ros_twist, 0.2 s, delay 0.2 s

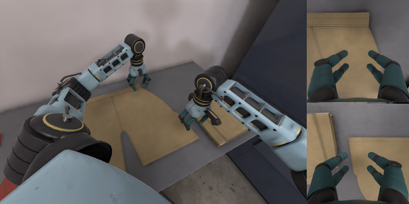R 428 82 302, 0 0 -100, -89 46 0, 46, tips 19 -31 131, 19 31 131, -19 31 131, -19 -31 131. L 470 414 302, 0 0 -100, 88 -47 0, 46, tips 19 31 131, 19 -31 131, -19 -31 131, -19 31 131. Base. Head 37 49. Camera 115 49 738, 52 40 -75, 60 -80 0

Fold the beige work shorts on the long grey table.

right_twist: {linear: {x: 0.004, y: -0.011, z: -0.082}, angular: {x: 0.02, y: -0.03, z: 0.08}}
right_gripper: {position: 0.046}
right_thumb: {thumb_x: 0.000, thumb_y: 0.000, thumb_z: 0.000}
right_index: {index_x: 0.000, index_y: 0.000, index_z: 0.000}
right_middle: {middle_x: 0.000, middle_y: 0.000, middle_z: 0.000}
right_ring: {ring_x: 0.000, ring_y: 0.000, ring_z: 0.000}
left_twist: {linear: {x: 0.076, y: 0.119, z: -0.080}, angular: {x: 0.00, y: 0.00, z: 0.00}}
left_gripper: {position: 0.046}
left_thumb: {thumb_x: 0.000, thumb_y: 0.000, thumb_z: 0.000}
left_index: {index_x: 0.000, index_y: 0.000, index_z: 0.000}
left_middle: {middle_x: 0.000, middle_y: 0.000, middle_z: 0.000}
left_ring: {ring_x: 0.000, ring_y: 0.000, ring_z: 0.000}
cmd_vel: {linear: {x: 0.000, y: 0.000}, angular: {z: 0.00}}
head: {pan: 0.00, tilt: 0.00}
